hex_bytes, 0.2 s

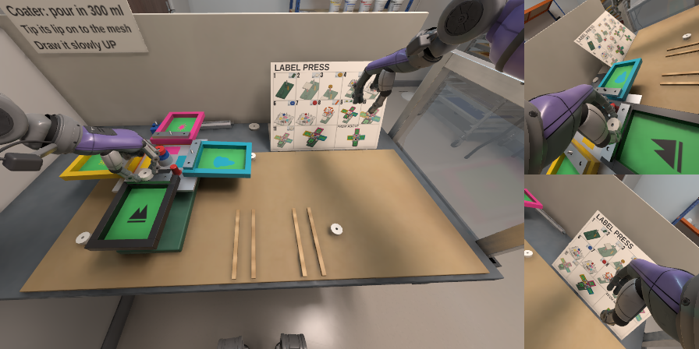R 281 238 455, 0 100 0, -29 0 96, 39, tips 15 20 124, 24 73 125, 6 74 125, -10 40 66. L -280 314 271, -1 100 0, -65 -1 -76, 22, tips 16 -29 124, 24 -66 125, 6 -66 125, -10 -41 58. Base. Head -3 50. Camera 468, 0 76 65, 100 0 0

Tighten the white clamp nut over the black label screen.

8008008008008008009718008008008008008008008008008008008007FB80180080D7FAC67EE68008008007FC7F37FE8017F28078007FE7F4800800800800800
